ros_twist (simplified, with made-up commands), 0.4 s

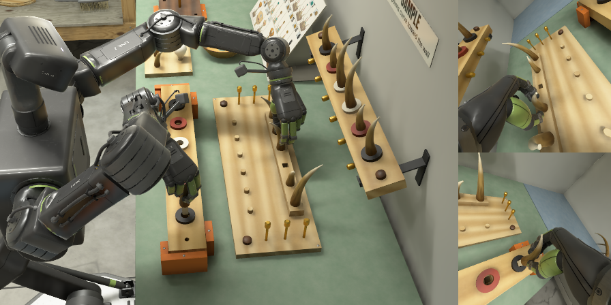R 327 -83 129, 1 0 -100, 63 -77 1, 9, tips 15 35 124, 24 60 125, 6 59 126, -10 43 56, -22 42 51. L 595 157 65, 0 1 -100, -24 97 1, 29, tips 16 -26 123, 23 -70 125, 6 -70 124, -10 -40 65, -22 -39 59. Base. Camera 305 -970 1089, 10 72 -69, 99 -12 2

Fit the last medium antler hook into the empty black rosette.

right_twist: {linear: {x: -0.001, y: -0.001, z: -0.018}, angular: {x: 0.00, y: 0.01, z: 0.00}}
right_gripper: {position: 0.000}
right_thumb: {thumb_x: 0.000, thumb_y: -0.004, thumb_z: 0.001}
right_index: {index_x: 0.000, index_y: -0.003, index_z: 0.000}
right_middle: {middle_x: 0.000, middle_y: 0.002, middle_z: 0.001}
right_ring: {ring_x: 0.000, ring_y: 0.000, ring_z: 0.000}
right_little: {little_x: 0.000, little_y: 0.000, little_z: 0.000}
left_twist: {linear: {x: 0.000, y: 0.000, z: -0.009}, angular: {x: 0.00, y: 0.00, z: 0.00}}
left_gripper: {position: 0.038}
left_thumb: {thumb_x: -0.001, thumb_y: 0.014, thumb_z: 0.003}
left_index: {index_x: 0.001, index_y: -0.007, index_z: 0.003}
left_middle: {middle_x: 0.000, middle_y: -0.007, middle_z: 0.003}
left_ring: {ring_x: 0.000, ring_y: 0.000, ring_z: 0.004}
left_little: {little_x: 0.000, little_y: 0.000, little_z: 0.002}
cmd_vel: {linear: {x: 0.000, y: 0.000}, angular: {z: 0.000}}
